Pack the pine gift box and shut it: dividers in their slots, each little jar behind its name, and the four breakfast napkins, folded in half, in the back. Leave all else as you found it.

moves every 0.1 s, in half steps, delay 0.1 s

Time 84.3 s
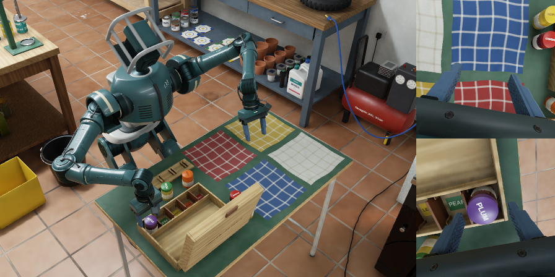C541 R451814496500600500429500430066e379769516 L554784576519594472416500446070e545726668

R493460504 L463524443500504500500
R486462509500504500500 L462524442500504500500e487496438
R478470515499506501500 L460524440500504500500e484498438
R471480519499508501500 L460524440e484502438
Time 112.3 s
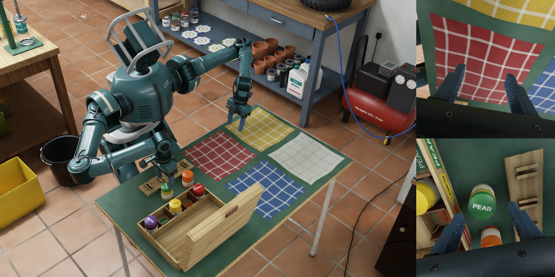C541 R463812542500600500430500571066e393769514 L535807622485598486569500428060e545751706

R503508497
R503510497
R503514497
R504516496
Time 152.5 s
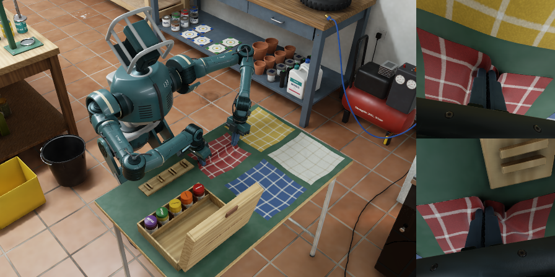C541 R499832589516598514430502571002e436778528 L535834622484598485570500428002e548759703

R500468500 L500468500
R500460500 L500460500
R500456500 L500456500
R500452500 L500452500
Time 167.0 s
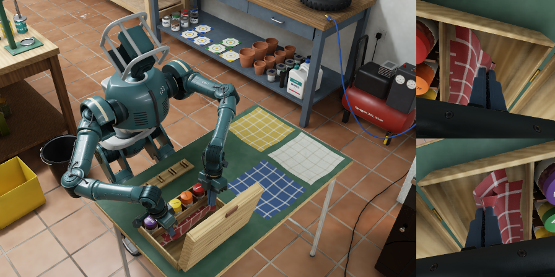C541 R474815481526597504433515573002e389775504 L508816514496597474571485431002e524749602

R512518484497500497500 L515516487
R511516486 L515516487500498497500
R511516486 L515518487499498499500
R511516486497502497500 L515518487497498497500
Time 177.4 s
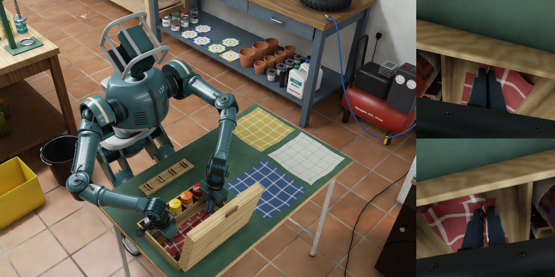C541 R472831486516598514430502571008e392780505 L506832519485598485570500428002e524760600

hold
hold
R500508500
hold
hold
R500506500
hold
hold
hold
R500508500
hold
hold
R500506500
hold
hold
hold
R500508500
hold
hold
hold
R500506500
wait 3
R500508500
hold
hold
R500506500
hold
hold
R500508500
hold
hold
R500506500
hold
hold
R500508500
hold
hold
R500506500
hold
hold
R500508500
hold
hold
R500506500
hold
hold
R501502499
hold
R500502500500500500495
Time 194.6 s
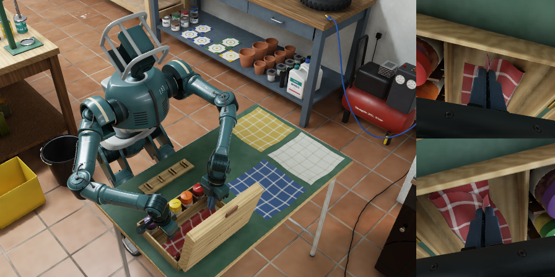C541 R473823484516598514430501571003e394778504 L507825518485598486569500428002e524757600

R504480496 L506478497
R503486497 L504484498503500500500
R500490497 L501490499
R500496497
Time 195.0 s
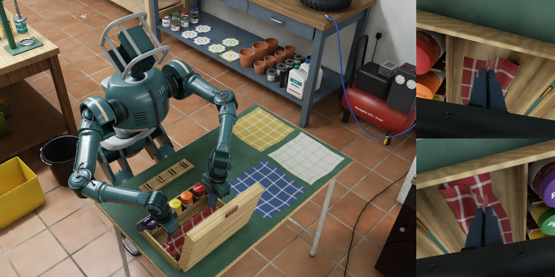C541 R473819484516598514430501571003e395776504 L508820517485598487569501428002e523755600

hold
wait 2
R500498500 L501498501
R500494500 L501494501
R497486500 L500486500
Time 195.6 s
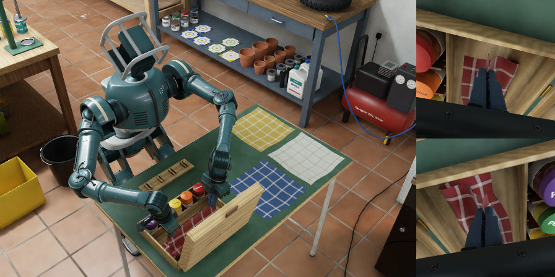C541 R473819483515598514430501571003e395775504 L508820517485598487569501428002e522755599

R497480500 L499480501
R499472499 L497472500499500499500
R499468499 L500468500
R497464500 L500466500
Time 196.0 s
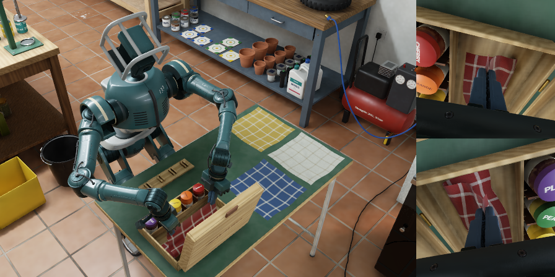C541 R473815483515598514430501571003e395774504 L508816517485598487569501428002e523753600

R497464500 L497464500
R496464499 L497464500500500500500
R499464499 L497464500
R497464500 L497464500
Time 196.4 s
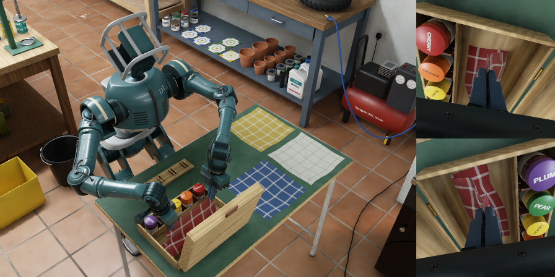C541 R472807483516598514430501571003e395771503 L507809517485598486569500428002e522749600

R497464500 L497462500
R494466503 L496464502
R494464503 L496464504
R492464506 L493466507
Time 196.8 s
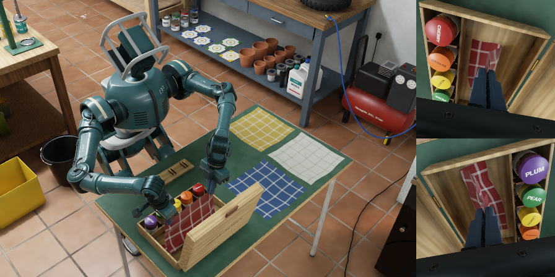C541 R472800484515598514430501571003e396768503 L507801517485598486569500428002e521746601

R493466507 L492466509
R492468509 L490466510499500499500
R490468510 L489468512
R489466512 L489468512500500500500
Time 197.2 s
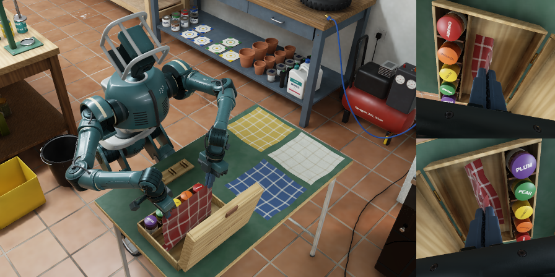C541 R470793485515598514430501571003e395765503 L505794519485598486569500428002e522742602

R488468513e486476500 L488468513
R488470513e483470500 L488468513
R488468513 L488468513
R488470513 L488470513
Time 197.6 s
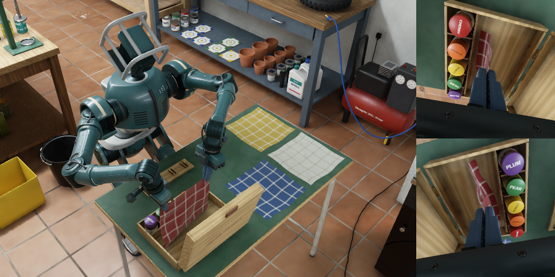C541 R468786488515598514430501571003e393760503 L502787522485598486569500428002e522738604

R489470512e490482502 L489470512
R490474510e490478502 L489476512e497480509
R492480509e493480502 L492480509
R495486506 L495486506
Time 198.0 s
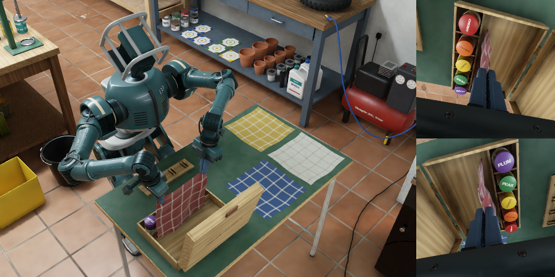C541 R465780490515598514430501571003e391757503 L500781524485598486569500428002e522734606

R497492503 L497492503
R499496501
hold
hold
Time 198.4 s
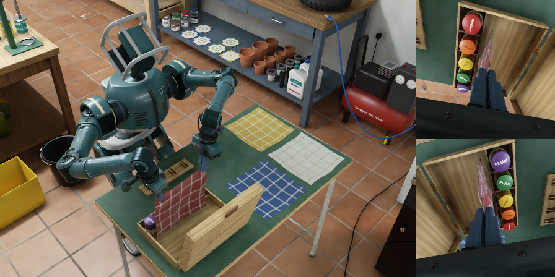C541 R464778491515598514430501571003e390755504 L499779525485598486569500428002e522733607

hold
hold
hold
hold
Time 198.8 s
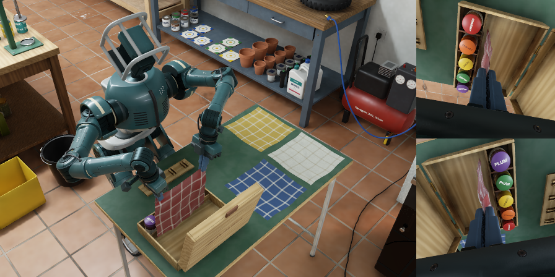C541 R464778491515598514430501571003e390755504 L499779525485598486569500428002e522733607

hold
hold
hold
hold
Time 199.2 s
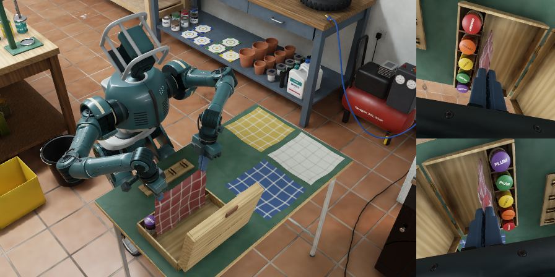C541 R464778491515598514430501571003e390755504 L499779525485598486569500428002e522733607

hold
hold
hold
hold
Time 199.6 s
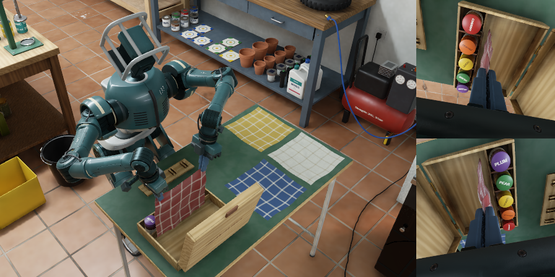C541 R464778491515598514430501571003e390755504 L499779525485598486569500428002e522733607

hold
hold
hold
hold
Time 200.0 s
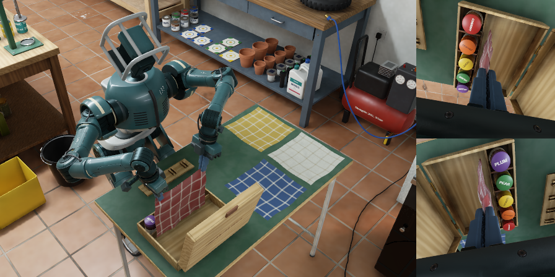C541 R464778491515598514430501571003e390755504 L499779525485598486569500428002e522733607

R501500501 L501502501
R504502504 L503504506
R509508508 L507508510
R510512510 L510512510
R514516505497502497500 L513516504497500500500
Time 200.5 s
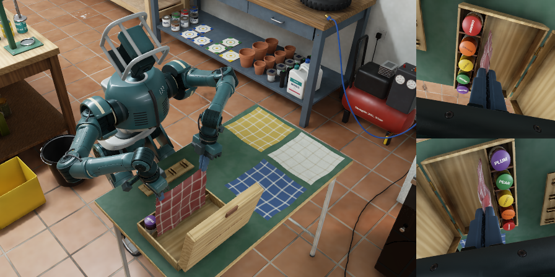C541 R465778492515598514430501571003e390755504 L500780526485598486569500428002e523733608

R516520498496502496500 L516520498496498499500
R514524491496502496500 L517522491496498496500
R514524488496500496500 L514524488497498494500
R514522485496500496500 L514522485496500496500
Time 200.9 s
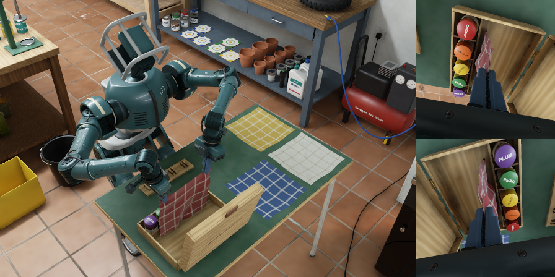C541 R468782492517598511431504572003e391757503 L503784526487598483570497429002e525734609

R515522484496502496500 L514520485496500496500
R515522484496502496500 L515520484496498496500
R512520484496502496500 L512522484496498496500
R512520484496502496500 L514522485496498496500
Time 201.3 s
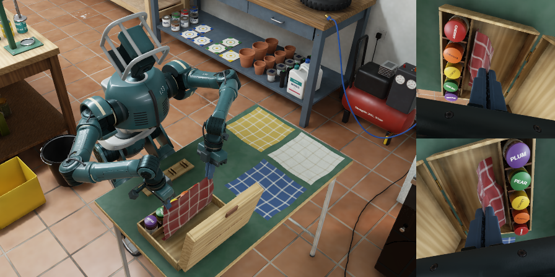C541 R471787489520598508431508572003e391759503 L506788523490598481570493429002e525736608

R514520485496500496500 L514520485496498496500
R514520485496500496500 L515518484496498496500
R514520485496502496500 L515520484496500496500
R515522484496502496500 L515522484496500496500
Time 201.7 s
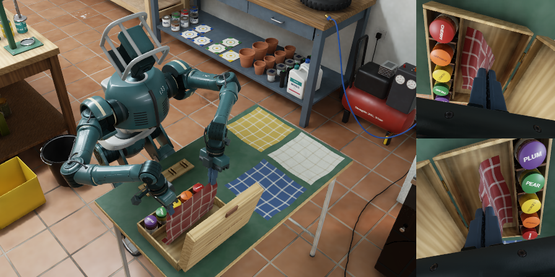C541 R474791486523597505432512572003e392761503 L509792520493597478571489430002e525739607

R515522484496502496500 L515522484496498496500
R514520485 L514520485496498496500
R512520484496500496500 L514520485496500496500
R514520485496500496500 L514520485496500496500
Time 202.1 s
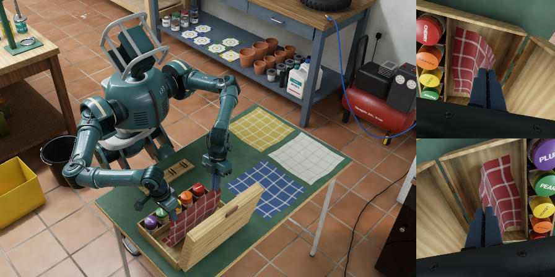C541 R477796482526597503433516573003e393763503 L512797516496597475571485431002e525741605

R512520484496502496500 L515520484497498497500
R515520484496502496500 L515520487497498497500
R514520483496502496500 L515520487496498496500
R514520485 L515520484496500496500
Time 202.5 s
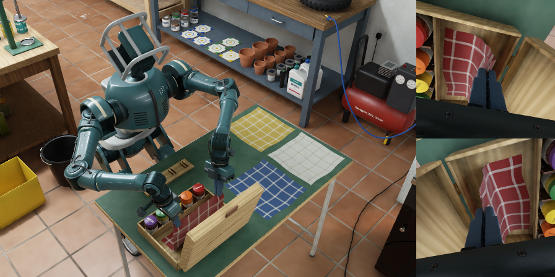C541 R480800479529596500434520573003e395765503 L515801513498596472571482432002e524744604

R512520484496500496500 L515520484496500496500
R514522485496500496500 L515522484496498496500
R512520484496502496500 L514520485496498496500
R512518487497502497500 L514518488
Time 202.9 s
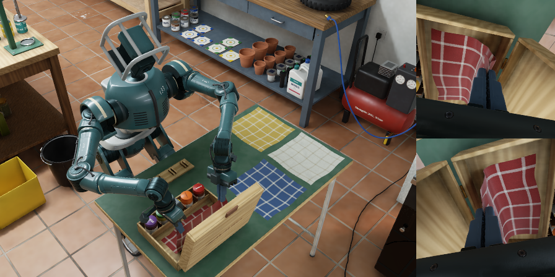C541 R483804476531595497435523572003e396767503 L518805510501595469571478433002e524747602

R511516488497502497500 L512516490497500497500
R508512491 L508512491
R504506493499500499500 L505506494
R501502496499500499500 L503502497499498499500
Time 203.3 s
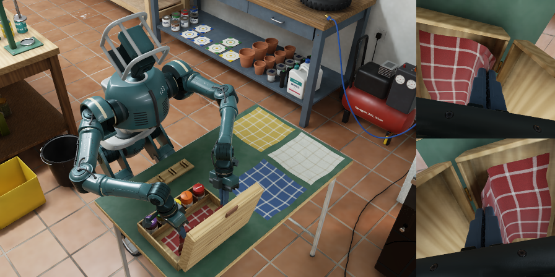C541 R486808474533594495436526573003e398768503 L520809508502595467571475434002e523750601

hold
hold
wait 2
R500502500 L500502500
R500504500 L500504500
